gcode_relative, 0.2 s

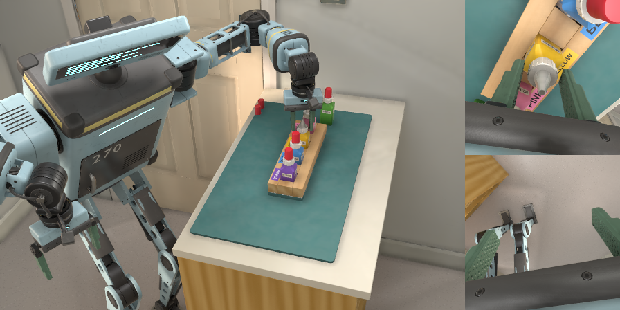R 385 -314 195, 0 0 -100, 0 -100 0, 110. L 349 486 121, 0 0 -100, -67 -74 0, 43. Base. Camera 1263 -571 1074, -61 51 -60, 68 73 -6

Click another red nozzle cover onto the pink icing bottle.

T2 G91 G1 X-0.1 Y-0.2 Z1.9
